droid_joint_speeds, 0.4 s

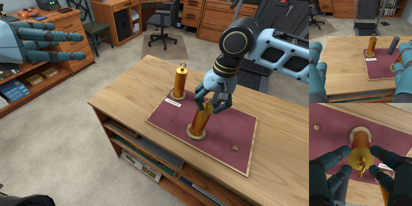R joints 101 33 -89 97 100 -96 -22, 467 -101 213, 0 0 -100, 6 100 0, 28, tips 19 -22 131, 19 22 131, -19 22 131, -19 -22 131. L joints -5 59 57 141 -84 72 -77, 403 286 421, 83 -47 -29, -47 -88 7, 112, tips 19 66 131, 19 -66 131, -19 -66 131, -19 66 131. Torso joints 705. Camera 130 17 563, 66 13 -74, 20 -98 0

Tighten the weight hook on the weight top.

[-0.10, 0.05, 0.12, -0.04, -0.10, -0.09, -2.21, 0.75, 0.000, 0.000, 0.000, 0.000, 0.000, 0.000, 0.000, 0.000, 0.000, 0.000, 0.000, 0.000, 0.00, 0.00, 0.00, 0.00, 0.00, 0.00, 0.00, 0.00, 0.000, 0.000, 0.000, 0.000, 0.000, 0.000, 0.000, 0.000, 0.000, 0.000, 0.000, 0.000, -0.001]
